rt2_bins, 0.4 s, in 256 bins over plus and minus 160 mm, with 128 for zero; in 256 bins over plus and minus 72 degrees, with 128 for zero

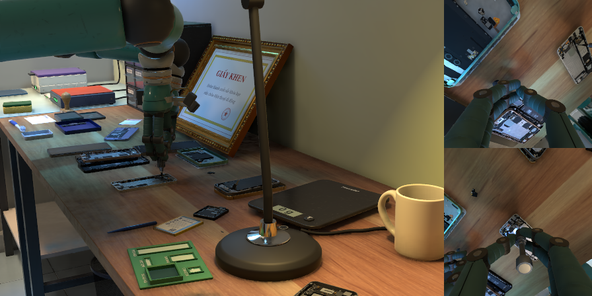R 507 -76 67, 1 0 -100, -68 -73 0, 4, tips 0 -10 145, 12 11 146, -12 12 146. L 549 66 34, -28 -12 -95, -70 -65 29, 0, tips 0 6 145, 12 -4 146, -12 -3 146. Base. Camera 71 -1256 391, 43 87 -25, 90 -45 -2

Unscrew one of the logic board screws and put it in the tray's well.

0 128 128 128 128 128 128 255 128 133 125 128 125 126 128 124 125 128 128 128 128 128 128 255 128 128 128 128 128 128 128 128 128 128 128 128
